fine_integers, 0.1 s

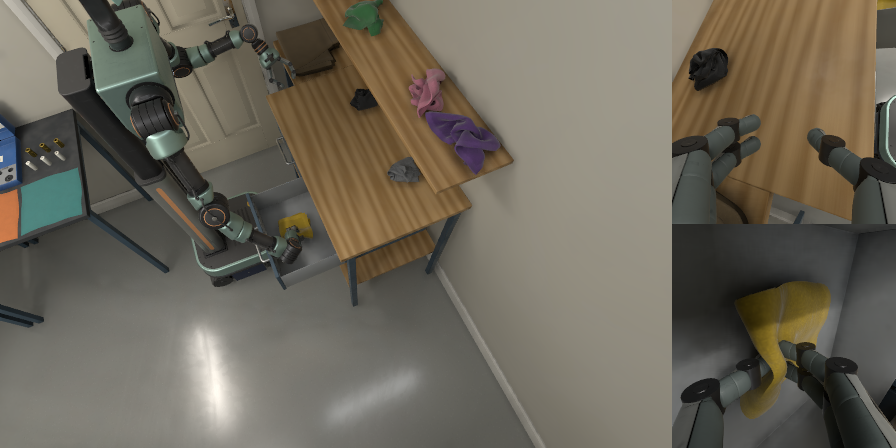R 321 -371 670, 18 64 -74, -7 76 64, 3, tips 0 -18 144, 12 1 146, -12 3 147. L 522 222 922, 38 -55 -74, -92 -19 -33, 44, tips 0 31 145, 12 -30 147, -12 -30 146. Base. Camera 321 -1107 2148, 11 43 -90, 93 -36 -6
32114,-37072,67013,-1,27632,10156,310,0,-1812,14409,1151,140,14601,-1152,276,14709,52205,22173,92165,20603,-18894,10481,4434,0,3125,14534,1152,-3016,14656,-1152,-3023,14634,0,0,0

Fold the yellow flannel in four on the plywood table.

32105,-37041,67004,-6,27636,10161,0,0,-512,13909,1152,-561,14101,-1151,-624,14109,52228,22180,92155,20602,-18893,10483,4444,0,3134,14531,1151,-3027,14650,-1152,-3066,14626,-10,0,0
